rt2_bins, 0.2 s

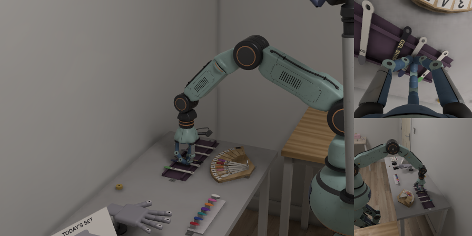R 577 -24 809, -1 4 -100, -3 100 4, 1, tips 0 -9 147, 6 6 147, -7 6 146. Base. Camera -230 1511 1753, 44 -80 -40, -88 -47 -3

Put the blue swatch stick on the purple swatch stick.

0 127 128 141 128 128 128 255 128 128 128 128 128 128 128 128 128 128 128 128
